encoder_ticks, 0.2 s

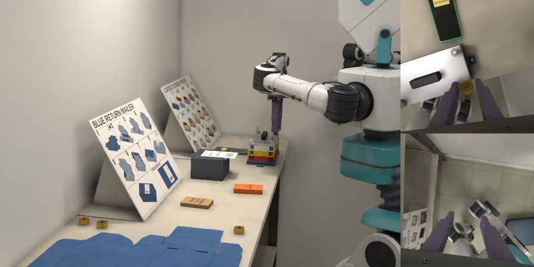R joints 105 49 -79 134 -67 99 -38, 290 -170 148, 0 0 -100, -81 -58 0, 54. L joints 97 -1 -87 60 95 -96 87, 519 -35 105, 0 0 -100, 44 -90 0, 35. Torso joints 269. Base. Camera -861 1591 561, 73 -65 -22, -66 -75 1
3246,2610,1144,3572,1284,3171,1613,54,3152,2037,1053,2726,3127,959,3040,35,269,0,0,2048

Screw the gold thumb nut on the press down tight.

3247,2610,1146,3571,1287,3172,1613,54,3161,2038,1039,2728,3143,967,3285,16,268,0,0,2048
